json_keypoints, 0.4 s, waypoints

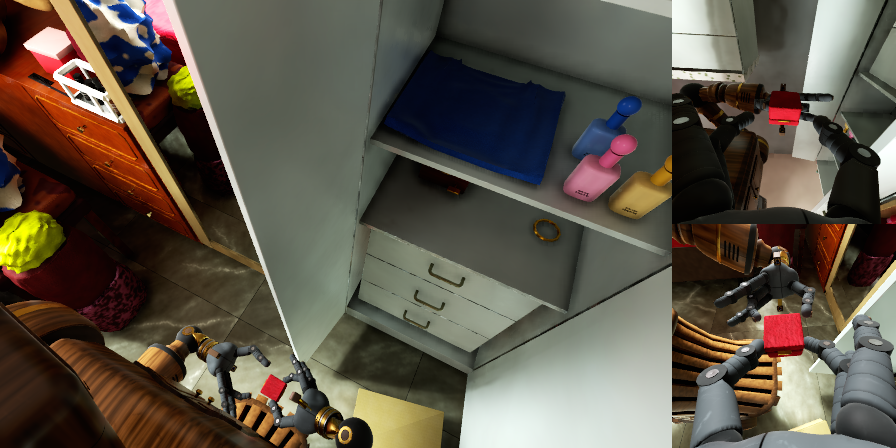R 239 -53 662, 5 84 -54, 100 -3 4, 41, tips 0 -30 144, 23 82 144, 0 29 146, -23 82 144. L 239 31 624, -1 -98 18, 100 -1 3, 69, tips 0 44 145, 23 -101 131, 0 -43 146, -23 -101 131. Camera 192 -211 1655, 46 22 -86, 46 -89 1
{"right": {"points": [233.5, -153.5, 727.3, 208.7, -52.0, 660.7, 269.7, -53.8, 663.3], "thumb": [0.0, -30.3, 144.4], "index": [23.0, 82.0, 143.9], "middle": [0.0, 28.6, 145.9], "ring": [-23.0, 82.0, 143.9]}, "left": {"points": [241.0, 149.4, 602.6, 284.0, 31.0, 625.2, 194.9, 31.6, 622.3], "thumb": [0.0, 44.1, 145.1], "index": [23.0, -100.7, 130.9], "middle": [0.0, -42.7, 146.5], "ring": [-23.0, -100.7, 130.9]}}

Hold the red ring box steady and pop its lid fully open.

{"right": {"points": [235.8, -152.8, 727.1, 218.4, -51.6, 660.8, 264.6, -52.9, 662.7], "thumb": [0.0, -2.9, 134.7], "index": [23.0, 81.7, 144.0], "middle": [0.0, -12.3, 127.9], "ring": [-23.0, 81.7, 144.0]}, "left": {"points": [241.7, 133.7, 606.8, 279.3, 15.3, 629.2, 200.8, 15.9, 626.7], "thumb": [0.0, 42.1, 145.1], "index": [23.0, -103.0, 128.7], "middle": [0.0, -39.4, 146.5], "ring": [-23.0, -103.0, 128.7]}}
